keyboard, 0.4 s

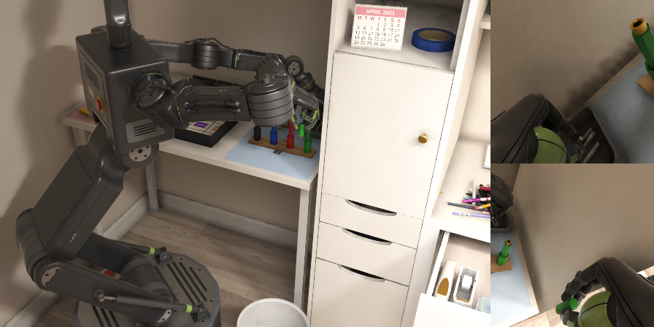R 157 807 1428, -1 100 0, 96 0 27, 6, tips 15 36 124, 23 57 125, 6 58 124, -10 43 56, -22 42 51. L 258 965 1727, 7 99 14, -90 0 44, 0, tips 15 -38 124, 16 -54 126, 6 -44 67, -10 -42 59, -22 -41 53. Base. Camera 1006, 0 55 84, 100 0 0

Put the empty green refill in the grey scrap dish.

R> x6 L> a2 f12 s3 middle 0 0 1 ring 0 1 2
